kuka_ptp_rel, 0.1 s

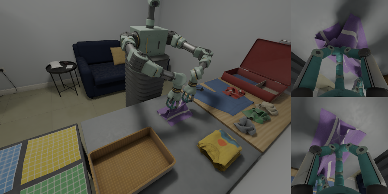R joints 88 20 -110 89 -115 82 47, 515 -83 897, -1 0 -100, -100 1 1, 0, tips 0 -9 143, 5 5 142, -3 0 140. L joints 80 22 -97 89 -127 94 40, 514 78 898, 0 -1 -100, 100 -2 0, 0, tips 0 10 143, 5 -2 141, -7 -3 142. Torso joints 432. Base. Camera 947 -645 1492, -64 47 -61, 54 84 8

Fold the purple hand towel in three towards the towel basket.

R: PTP_REL {A1 1.35, A2 0.20, A3 0.40, A4 0.50, A5 0.76, A6 1.09, A7 -0.50}
R: GRIP(22.3)
L: PTP_REL {A1 1.48, A2 0.29, A3 0.27, A4 1.16, A5 0.37, A6 1.10, A7 0.22}
L: GRIP(20.8)
